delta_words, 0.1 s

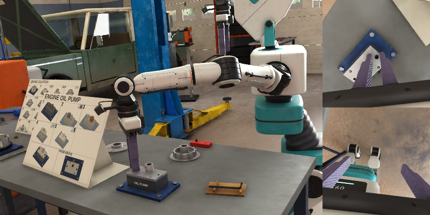R 289 152 1645, 0 100 0, 32 0 95, 128. L -125 424 1004, 0 100 0, -28 0 96, 19. Base. Camera 493, -2 24 97, 100 10 0

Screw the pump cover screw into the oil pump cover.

R right 0 L left 1 up 1 away 1 tipaway 0 open 5 B500500500
